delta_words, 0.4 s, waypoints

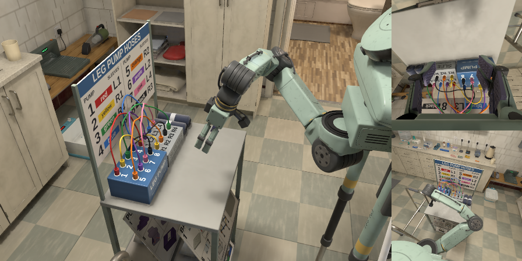R 35 655 826, -29 94 18, -43 4 -90, 80. Camera 858, 0 60 80, 100 1 0

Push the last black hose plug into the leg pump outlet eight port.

R right 21 up 10 near 5 tipright 1
